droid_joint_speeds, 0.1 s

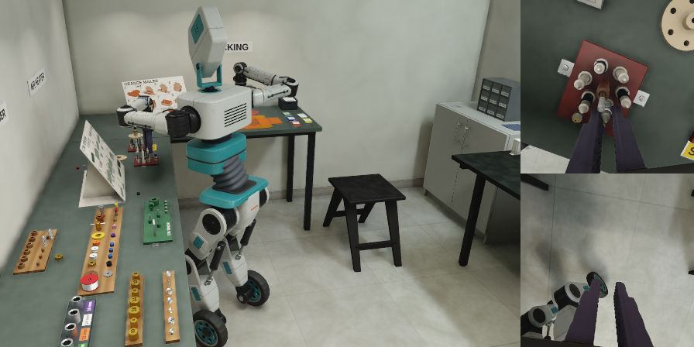R joints 87 109 -70 117 -77 107 -125, 242 -498 182, -6 6 -100, -70 -71 0, 19. L joints 85 0 -90 62 -94 88 -42, 513 -38 58, 0 0 -100, 97 -26 0, 14. Torso joints 328. Base. Camera -1164 1577 899, 48 -78 -39, -85 -53 1

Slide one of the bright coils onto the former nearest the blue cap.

[0.00, 0.00, 0.00, 0.00, 0.00, 0.00, 0.00, 0.85, 0.00, 0.00, 0.00, 0.00, 0.00, 0.00, 0.00, 0.85, 0.000, 0.000, 0.000, 0.00]
